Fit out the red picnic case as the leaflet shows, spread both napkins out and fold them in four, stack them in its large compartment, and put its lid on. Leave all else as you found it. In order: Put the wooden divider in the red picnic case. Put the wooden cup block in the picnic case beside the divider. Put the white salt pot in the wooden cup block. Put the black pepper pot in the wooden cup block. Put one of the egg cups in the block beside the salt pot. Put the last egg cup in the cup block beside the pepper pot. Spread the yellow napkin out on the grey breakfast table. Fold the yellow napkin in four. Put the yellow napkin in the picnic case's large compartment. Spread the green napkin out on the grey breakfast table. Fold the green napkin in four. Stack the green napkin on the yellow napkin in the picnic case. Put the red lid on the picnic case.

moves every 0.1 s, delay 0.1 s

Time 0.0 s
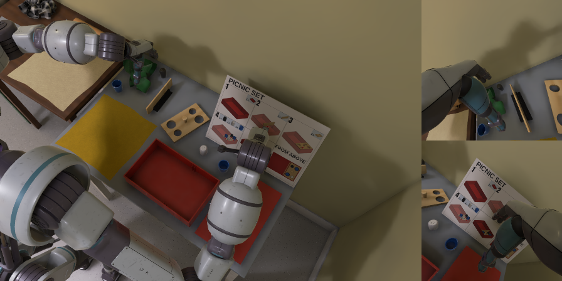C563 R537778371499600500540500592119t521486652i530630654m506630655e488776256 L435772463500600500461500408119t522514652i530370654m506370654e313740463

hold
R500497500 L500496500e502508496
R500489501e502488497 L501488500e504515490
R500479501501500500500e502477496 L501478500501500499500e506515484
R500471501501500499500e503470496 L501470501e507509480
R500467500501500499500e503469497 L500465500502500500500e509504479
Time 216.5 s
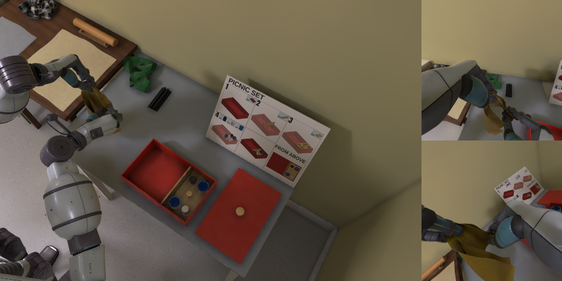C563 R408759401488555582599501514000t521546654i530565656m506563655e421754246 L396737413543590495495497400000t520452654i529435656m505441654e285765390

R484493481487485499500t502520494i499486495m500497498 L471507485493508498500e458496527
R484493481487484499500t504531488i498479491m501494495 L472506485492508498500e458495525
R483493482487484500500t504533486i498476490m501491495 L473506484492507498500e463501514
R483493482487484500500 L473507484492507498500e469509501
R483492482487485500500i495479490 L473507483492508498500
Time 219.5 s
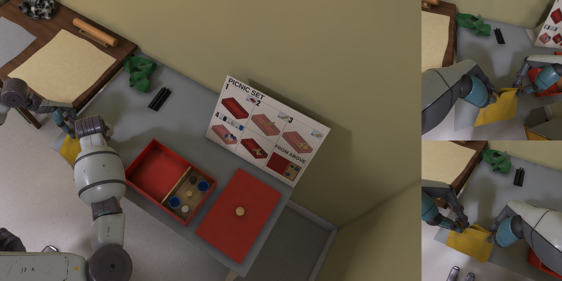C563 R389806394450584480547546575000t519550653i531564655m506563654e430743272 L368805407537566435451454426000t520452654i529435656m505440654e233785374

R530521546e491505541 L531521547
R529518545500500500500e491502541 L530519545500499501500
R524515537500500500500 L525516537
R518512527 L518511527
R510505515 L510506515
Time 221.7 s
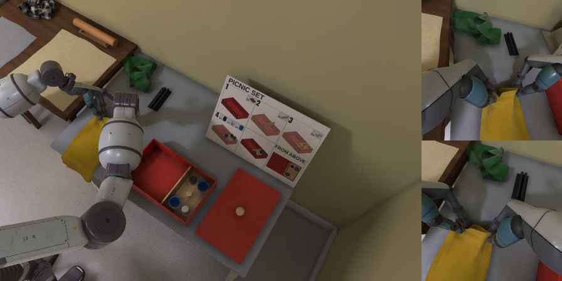C563 R405817420445579473545555570000t519550653i531564655m506563654e421745301 L384817433534562429455445430000t520452654i529435656m505440654e258775388

L502500503499500501500
Lt504471488i500522491m502508496
Lt504472489i500521491m502507496
Li501522491
Lt505471488
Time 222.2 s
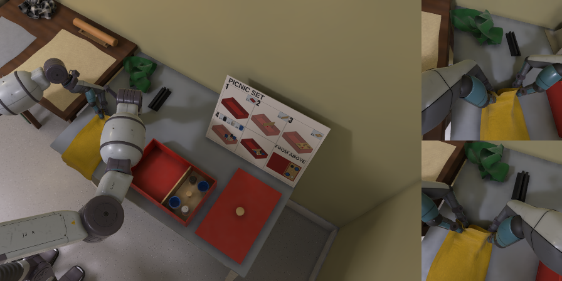C563 R406817421445579472544556570000t519550653i531564655m506563654e421744303 L385817434534562429455444430000t519452654i525434655m505440654e259775388

Lt505470488i504523491m501508496
Rt505524490i498482492m500495496 Lt505476491i504519493m501504497
Rt503507497i499498498m500505499 Lt503493496i504503498m500493499
Rt503489500i500509500m500513500 Lt501508499i502492499m501487500
Rt503484501i501515500m500514501 Lt500513500i501485499m500482501
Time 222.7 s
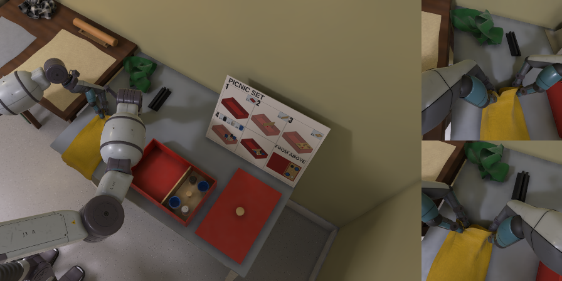C563 R406817421445579472544556570000t518550652i530567655m506569654e421744303 L385817434534562429455444430000t521452652i529433655m506435653e259775388

Rt504482501i500517499m500513501 Lt500515500i501483499m500488500
Rt501491500i500510499 Lt500508501i501490500m500484502
Rt500498500i500503500 Lt500502500i500498500m500483502
Ri500499500m500506501 Lm500482503
Lm499482504
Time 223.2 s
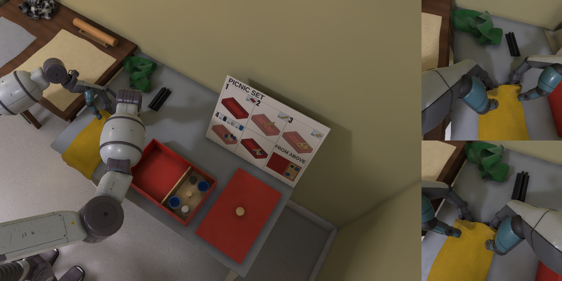C563 R406817421445579472545556570024t522535653i530581655m506578653e421744303 L385816434534562429455444430023t521465653i530419654m507425651e259775388

Ri500499500m500506502
Rm500507502 L501504502m499484505
Rm500507503 Lm498483505
Rm500507503 Lm498482506
R501501502m500508503
Lm498482505
Lm498482505
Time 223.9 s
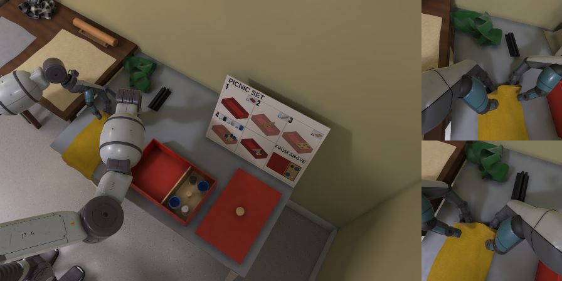C563 R406817420445579472545556570025t521535653i530580655m506580655e421744303 L385815434534562429455445430024t521465653i530420654m506421654e259775389

R506498506 L503501509
R512492512 L505495518
R518485514501500500500m499505501 L506488523500502500500
R519479510503499499500m500498499 L505484521502503499500m499490502
R516475494507498496500m500495499 L501481512506506496500m501500500
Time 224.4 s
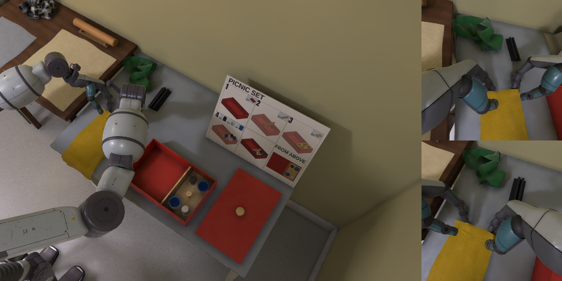C563 R412812425446579473545555571027t521536653i530580655m506586656e422742306 L387811441533563429454445430032t521465653i530420654m504404658e263771393

R510472477512496493500m500495499e521492456 L497482503511509494500m501512497
R503474465515495491500m500497499e524494440 L494484496514511493500m501514496
R496477463516494491500 L493484493514512493500m501511497
R487485466515494491500 L493487493514512493500
R479491469515494491500 L494489494514512492500
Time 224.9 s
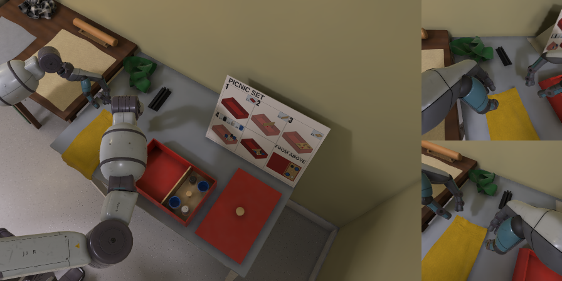C563 R413800411460591490544529585025t521536653i530580655m506581654e432739279 L384804440528574439436467431025t521465653i530420654m506419655e256771394

R471495472515494491500 L496490493514512492500m500501500
R465500472516494492500 L497493490513512492500
R460503472516494492500 L501495486513512492500
R460505471516494492500 L503499485514512493500
R460506474515494492500 L506503482514512493500
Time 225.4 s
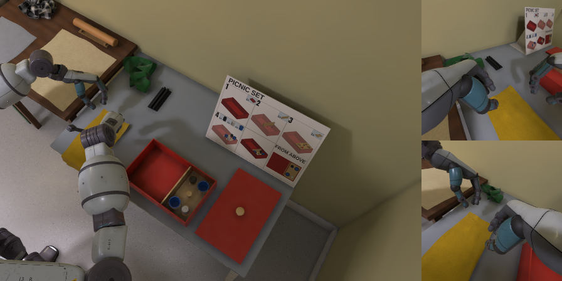C563 R397799398475596512537498593025t521536653i530580655m506581654e431742255 L383801436527584453420493441024t521464653i530420654m506420655e249773392

R460506477515494491500e487512463 L507504482514512492500
R456510485515494492500e481521472 L508506481513512492500
R452515492514494492500e473532481 L508506481513512493500
R456519500511496494500e471536490 L508507481514512493500
R465515504509497495500 L509506481514512492500
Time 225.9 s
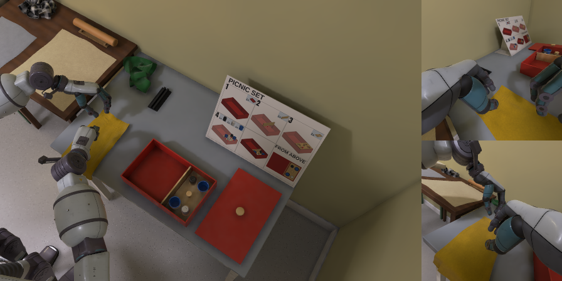C563 R376804392486593533526471592025t521536653i530580655m506581654e421754243 L388803427529591469410516460024t521464653i530420654m506420655e245776389

R480509505 L508506481514512492500
R491506502502499499500 L508508481513512493500
L507506483512511494500
L506504488509508495500
L503503492505505497500
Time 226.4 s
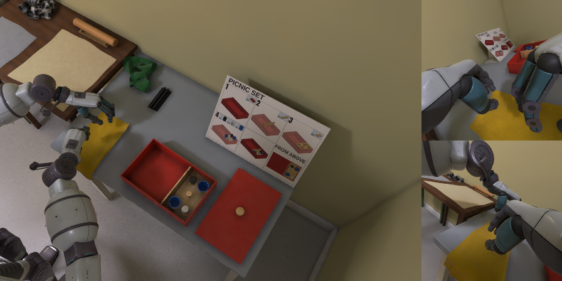C563 R371807393488592538524466591025t521536653i530580655m506581654e416759242 L392806420535592484407532483024t521464653i530420654m506420655e243778387

hold
hold
hold
hold
R500512499 L500511500
R500522500 L500522500
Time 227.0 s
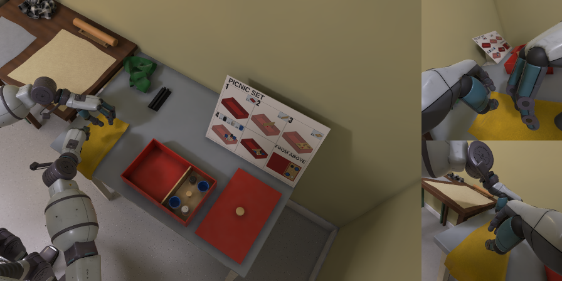C563 R371807393488592537524466591025t521536653i530580655m506581654e416759242 L392806419536592485407534485024t521464653i530420654m506420655e243778386

R499527500 L500527499500500500500
R500520501 L500521500
R500516500 L500516501
R500514499 L499515500
R500509499 L500509500
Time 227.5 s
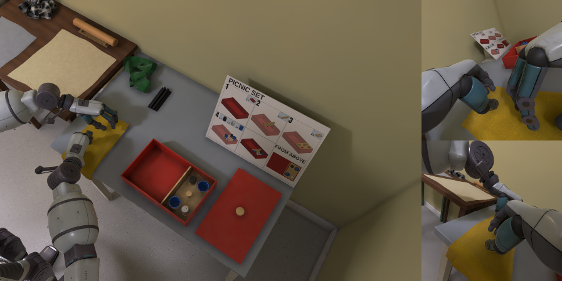C563 R371817393488592537524466591025t521536653i530580655m506581654e412763241 L392817419536592485407534485024t521464653i530420654m506420655e243779384

hold
hold
hold
Rt499497501
R499502502 L500502501
R496502504 L497502502
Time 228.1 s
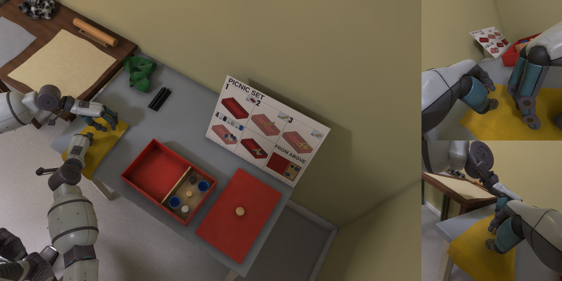C563 R371818393488592537524466591023t522538653i530580655m506581654e412763241 L392818419536592485407534485023t522463653i530420654m506420655e243779384

R493502506t499496501 L494502505t499502501
R489502508 L491502507t499503501
R487502510e493508510 L489502509
R486502510t502496501e493509510 L489502508t498505501
R488502508e494508508 L491501507t498506501
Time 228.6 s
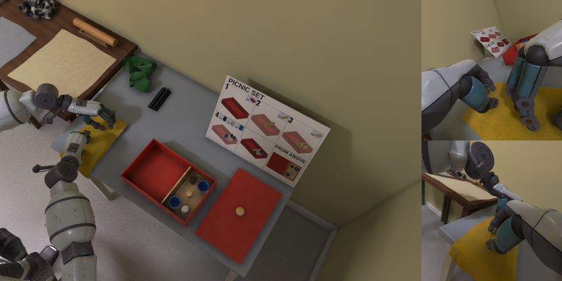C563 R366818396488592537524466591024t519536653i530580655m506581654e409766245 L388818422536592485407534485021t522461653i530420654m506420655e240779385

R492503505t503496500 L494502504t498507501
hold
Lt497508501
Rt503496501 Lt497508501
Rt503496501 Lt497509501
R499500500t503496501 L500500501
R501494499t503496501 L501494500t497509502
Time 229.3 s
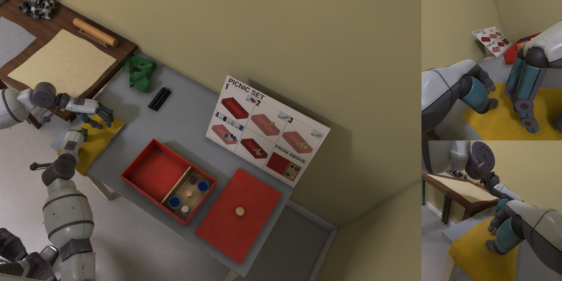C563 R365818397488592537524466591025t522535653i530580655m506581654e409767247 L387818422536592485407534485023t522463653i530420654m506420655e239779385

R507487495 L506487497
R520482487t500500501 L517483489
R531485479t498503500 L529485481t501496499
R537493475e522469473 L535494475t502494499
R534502477e517474476 L533502477t502494499
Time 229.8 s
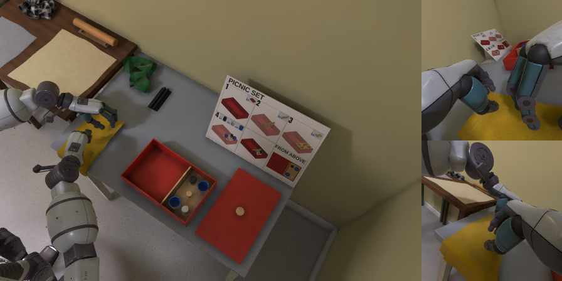C563 R375812391488592538524466591026t522534654i530580655m506581654e416758239 L396812416536592484407534485028t520468654i530420654m506420655e246779384

R523510485e508485484 L522509485
R509515494e500498493 L509514494
R499512501 L499512501
R494508504 L494509504
R491505506 L491504506
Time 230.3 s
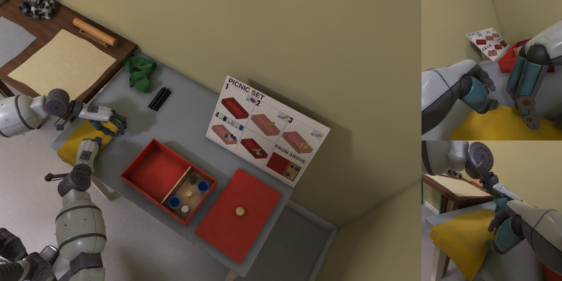C563 R380817387488592537524466591025t522535654i530580655m506581654e417756235 L401817413536592485407534485025t521465654i530420654m506420655e251780382

R489502507 L489502507
R487501508 L487501507
R489500507 L488501507
R493500505
L498501502
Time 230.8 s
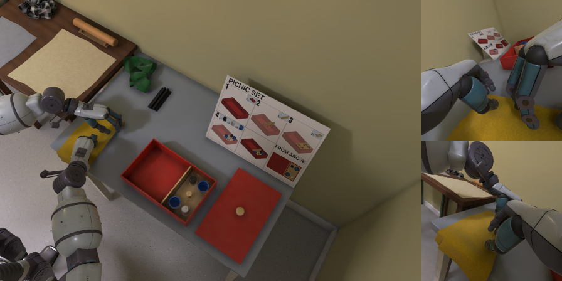C563 R375817391488592537524466591025t522535654i530580655m506581654e414760239 L396817416536592485407534485025t521465654i530420654m506420655e246780383

hold
hold
hold
hold
hold
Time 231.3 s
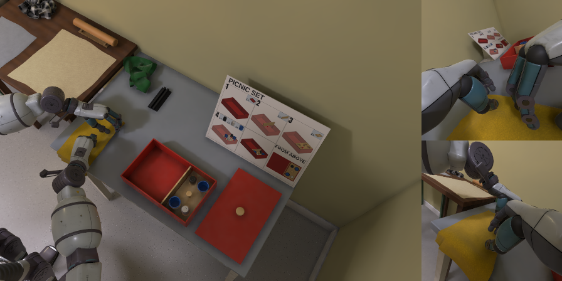C563 R375817391488592537524466591025t522535654i530580655m506581654e414760239 L396818416536592485407534485025t521465654i530420654m506420655e247780383

R499501499
hold
hold
hold
R501494500 L500494499
R503488498 L502489498
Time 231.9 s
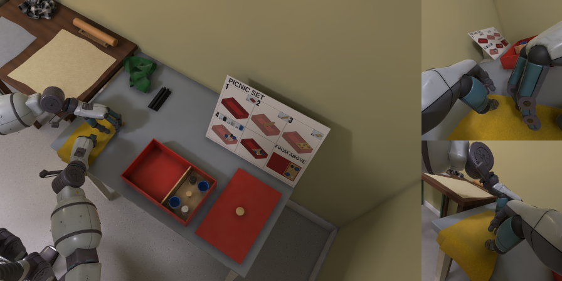C563 R375818390488592537524466591025t522535654i530580655m506581654e414760238 L396817416536592485407534485025t521465654i530420654m506420655e246780383

R511488493 L508488495
R517494488 L513494491
R515503489 L512503491
R509508494 L508508495
R502511499 L502511499
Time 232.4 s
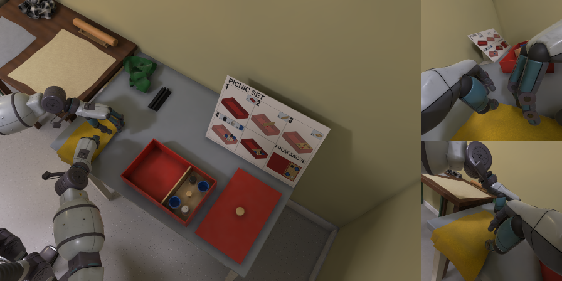C563 R380815387488592537524466591025t522535654i530580655m506581654e417755234 L400815413536592485407534485025t521465654i530420654m506420655e250780383

R500509501 L500509501
R496506503e498503503 L498506502
R494503504e498504505 L497503501
R492500505e497505506 L496501502
R491501505e496506505 L495501502
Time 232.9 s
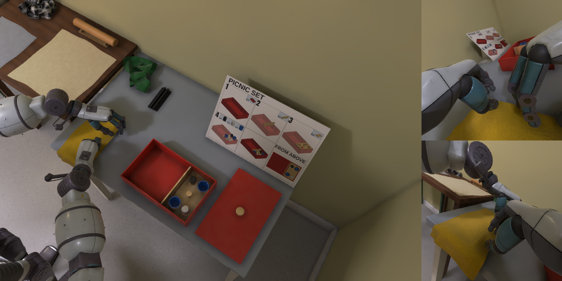C563 R379818388488592538524466591025t522535654i530580655m506581654e416757236 L400818414536592485407534485024t521464653i530420654m506420655e250780382

R491500506e496506506 L495500503
R492501506 L496501503
R491500506 L496501503
R492500505 L496500503
R495500503
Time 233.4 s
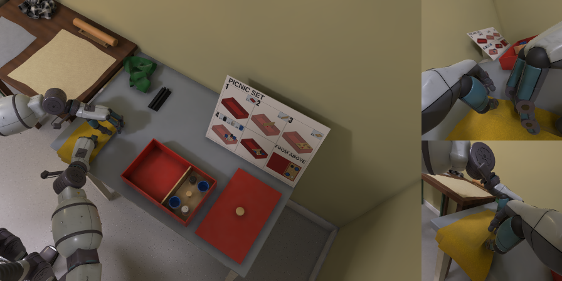C563 R375818390488592537524466591025t521536653i530580655m506581654e414760239 L398818415536592485407534485024t522464653i530420654m506420655e248780383

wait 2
R500500500
hold
Lt499502500
hold
L500499500
R500502500 L497490501
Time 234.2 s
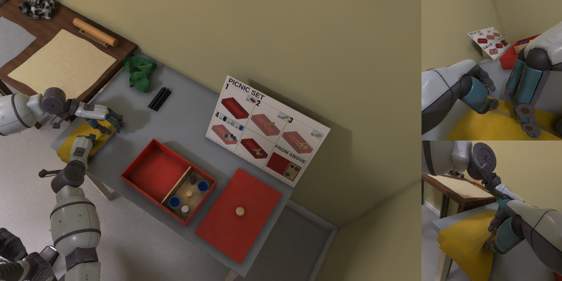C563 R374818391488592537524466591025t521536653i530580655m506581654e413761239 L397818416536592485407534485025t521465653i530420654m506420655e247780383

R500503500 L493480503
R500503500 L483475506499495499500t500499500
R500504500 L473480506497490498500
L464487504496485497500
L461492504496483496500
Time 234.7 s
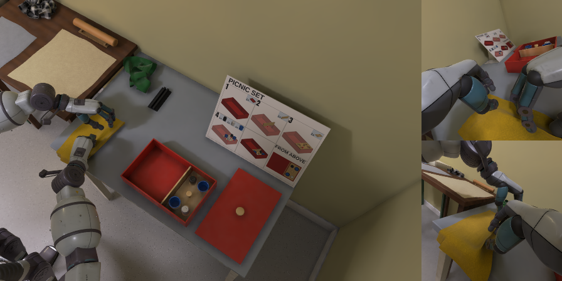C563 R374818391488592537524466591023t522537653i530580655m506581654e413761239 L388808418540591487410535473025t521464653i530420654m506420655e237782380

R500503501t499498500 L460495503496482496500
L461496502496482496500
Rt499497500 L464498495496482496500
R500503501 L468502487496481496500
Rt499497501 L473506475496481496500
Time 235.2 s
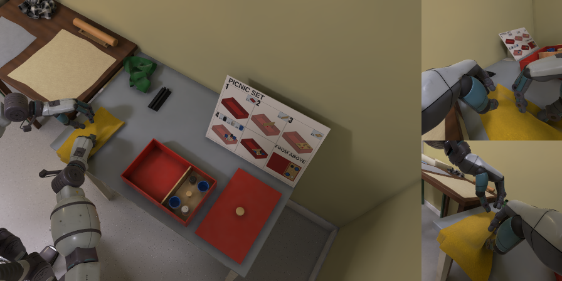C563 R374818391488592537524466591024t521537653i530580655m506581654e413761239 L369807416549587494426538445024t521464653i530420654m506420655e222791356

L477509466496482497500
Rt500497501 L481511464496483497500e498513419
Rt500496501 L485512468497485498500e494506436
L492516478498490498500e490501467
Rt499495501 L498519489e492499488
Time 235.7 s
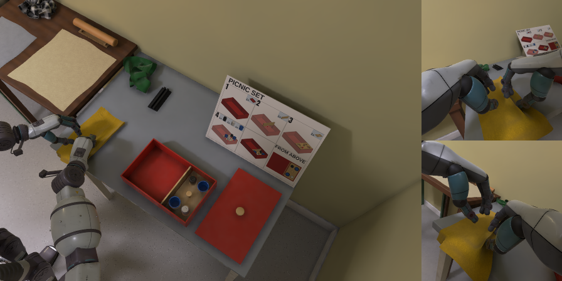C563 R374818391488592537524466591023t522537653i530580655m506581654e413761239 L360812401554584502445538425024t521464653i530420654m506420655e219796323

L501520497e496499498
L501514500e500500499
L500508500
hold
Rt499495501 L498500502
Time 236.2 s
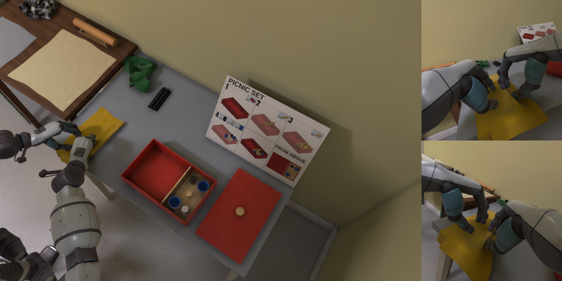C563 R374818391488592537524466591024t521537653i530580655m506581654e414761239 L360818400554584503446537425024t521464653i530420654m506420655e218796322

L496500504
L494500505
L493500505
L493500505
Rt500495501 L493500505
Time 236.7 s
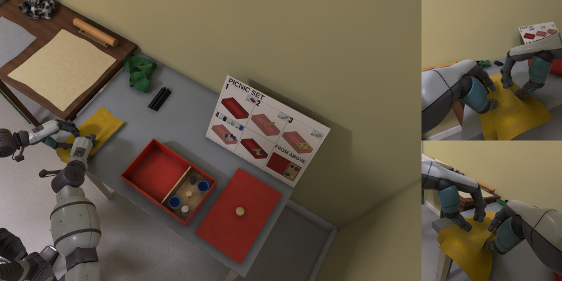C563 R374818391488592537524466591024t521536653i530580655m506581654e413761239 L357818402554584503445537425024t521464653i530420654m506420655e215795324

L493500506
Rt500494502 L493501505
L496500504
hold
L500500501
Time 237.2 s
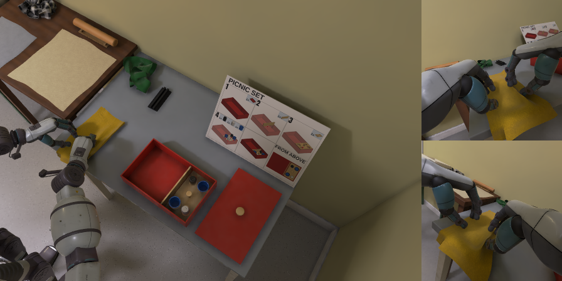C563 R374818391488592537524466591024t521536654i530580655m506581654e414761239 L355818404554584503446538425024t521464653i530420654m506420655e212795326

Rt499494501 L500501500
hold
Rt499494500
L501500500
L504497498
Rt499494501 L508495495
L514495491
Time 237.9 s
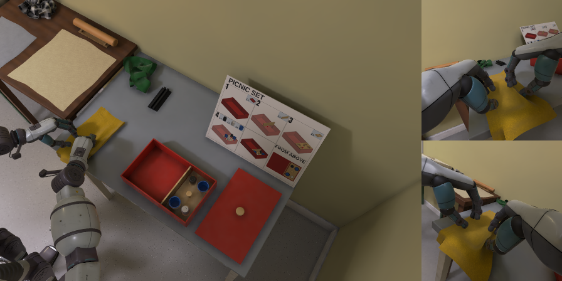C563 R374818391488592537524466591025t521536653i530580655m506581654e414761239 L356817403554584503446538425024t521464653i530420654m506420655e213795325

L516499490
L512504493
L505508497
L500508500
Rt499494501
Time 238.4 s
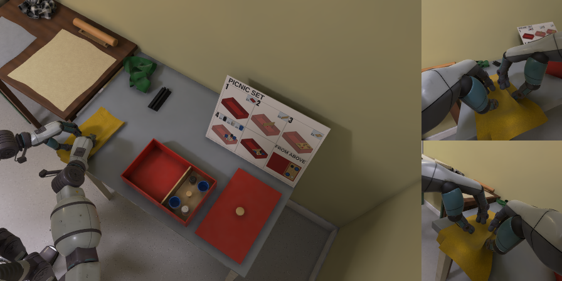C563 R374818391488592537524466591025t521536653i530580655m506581654e413761239 L361819400554584503445538425024t522464653i530420654m506420655e218796322

L498503502
L496502504
L493502506
L492502506t498502500
L492502506t497503500
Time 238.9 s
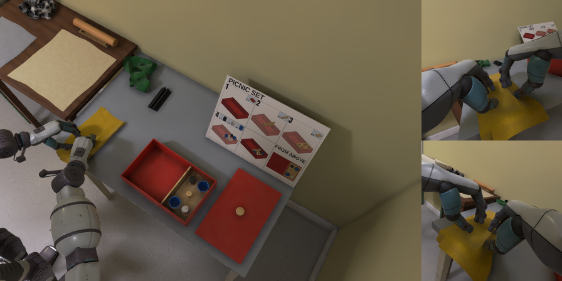C563 R374818391488592537524466591024t522536653i530580655m506581654e413761239 L358819402554584503445537425022t523462653i530420654m506420655e216796324

L492501506
L492501506t496504501
L492501506t496504501
Lt496504501
Rt499493502
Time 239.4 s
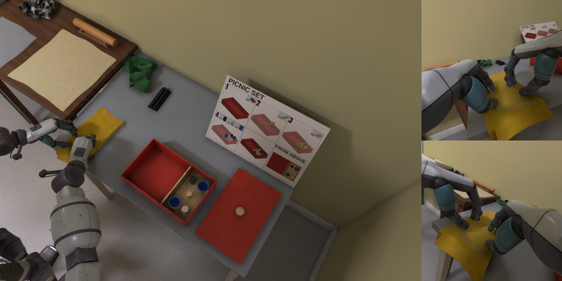C563 R374818391488592537524466591024t521536653i530580655m506581654e413761239 L355819404554584503446537425023t523463653i530420654m506420655e212795326

Lt495504501
Lt495505501
hold
Rt499490501i500503500m500502500 Lt495508500i500497500m500497500
Rt499486500i500506500m500506500 Lt495513500i500494500m500494500
Rt499481500i500509500m500509500 Lt495518499i500491500m500490500
Rt499475500i500510500m500511500 Lt495523499i500489500m500489500
Rt499471500i500511500m500511500 Lt495527499i500489500m500489500
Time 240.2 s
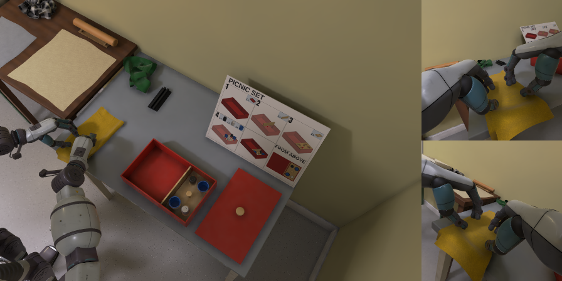C563 R374818391488592538524466591035t522532653i530587655m506588654e413761239 L355818404554584503446538425035t522468652i530413654m506412655e212795326

Rt499468499i500511500m500511500 L499503500500500501500t495531499i500489500m500489500
Rt498465498i500511500m500511500 Lt495534499i500489500m500489500
Rt497465497 L499505499t494532498
Rt498469497 Lt494529498
Rt498472497
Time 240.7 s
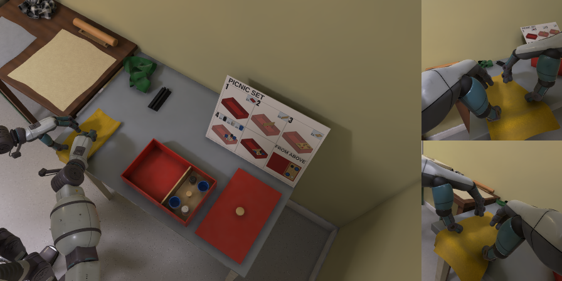C563 R374817392488592537524466591068t524514652i530603655m506603655e414760240 L355817405554584503446537425069t523486652i530397654m506397655e213795326

Rt498472497 Lt493526497
Rt496473497 Lt492527497
Rt495478498 Lt491526497
Rt494480497 Lt492521497
Rt495486498 Lt491521497
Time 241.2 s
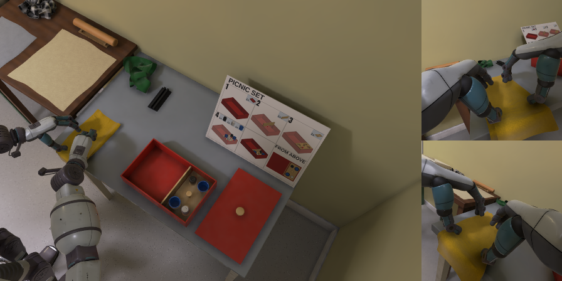C563 R374817392488592537524467591073t524511652i530603655m506604654e414760240 L355817405554584502446537424072t523488652i530396654m506396655e213795326

Lt492515497
Rt495487498 Lt491517497
Rt494487498 Lt492513497
Lt491516498
Rt493487499 Lt492513498
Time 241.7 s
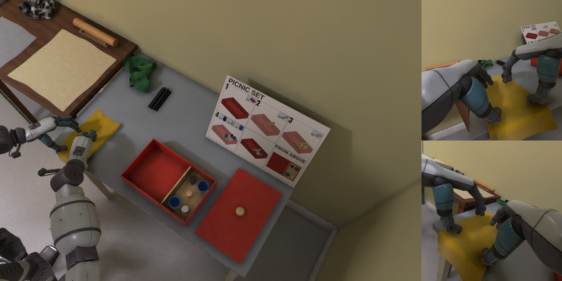C563 R374817391488592536524467591072t524512650i530603655m506604654e414761240 L355817404554584502446536424071t523488650i530396654m506396655e213795326

Lt491516499
Rt493488500 Lt491513499
Rt492488500 Lt490515499
Rt492488499 Lt491512499
hold
Rt492489499 Lt490514498
Rt491488499 Lt490514498
Rt491489499
Lt490512499
Rt490490499 Lt489514499
Rt490489499 Lt490512499
Rt490490499 Lt489514499
Rt490489499 Lt490512498
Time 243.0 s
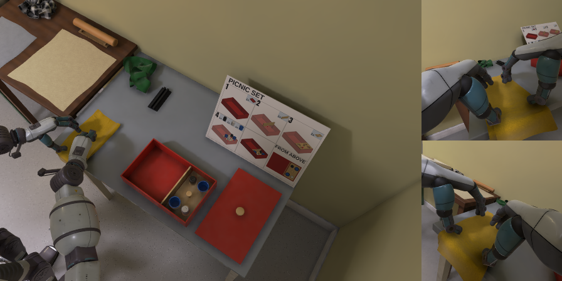C563 R373817391487592537525467591072t522511649i530603655m506604654e414761240 L355817404554584502446537424072t522488650i530396654m506396655e213795326

Lt489514498
Rt489489499
Lt489512499
Lt489514499
Lt489511499
Lt489514498
Rt489489499 Lt489511498
Lt489514498
Lt489512499
Lt488514499
Lt489512499
Lt488514498
hold
Rt488489499
Lt489511498
Lt488514499
Rt489490499 Lt489511499
R503505499t489489499 L498505500t488514499
R503500498 L498499500t488513498
R502492497t489489498 L497490498t489513498
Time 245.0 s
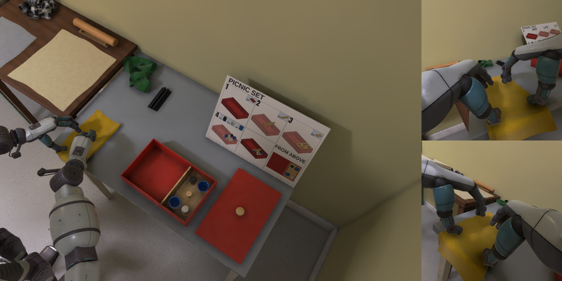C563 R373817391487592537525467591073t520510650i530603655m506604654e414761240 L355817404554584502446537424073t520489650i530396654m506396655e213795325

R499482494t492493498 L494481494503501500500t491509498
R494477487504500497500t501502501 L490477486508501500500t497505499
R489483477508501493500t508508504e485503468 L484482477513502500500t507494504
R484493468512502491500t510510504e473510457 L480491470517502501500t509491505
R483496465513503490500t507508503e466512452 L478495469519502501500t509490504
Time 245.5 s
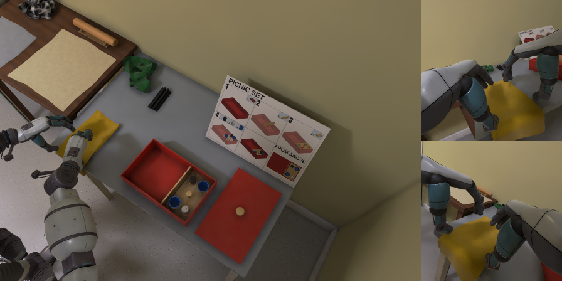C563 R372809385494590543523459588077t516507651i530603655m506604654e410761229 L350808399554584512444545430082t514498651i530396654m506396655e206793317

R483497465513503490500t503504502e457514450 L479497470518502501500t505492501
R483497466513503489500t501501501e448515449 L480497471518502500500
R484499467512503490500 L481497472517502500500t501498500
R486501472510503491500 L483499476515502501500
R490501479507502494500 L487499483511501501500
